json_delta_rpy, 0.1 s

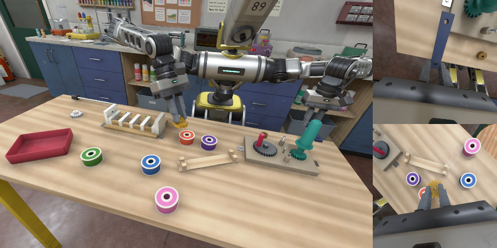R 449 -179 135, 27 35 -90, 78 -62 0, 18. L 299 301 76, 0 0 -100, -14 -99 0, 21. Base. Camera 890 -120 411, -83 -7 -56, -12 99 5

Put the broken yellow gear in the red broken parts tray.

{"right": {"position": {"x": 2.1, "y": -23.9, "z": -0.1}, "rotation": {"roll": -0.1, "pitch": -0.2, "yaw": -2.1}, "grip": 0.00}, "left": {"grip": 0.00}}
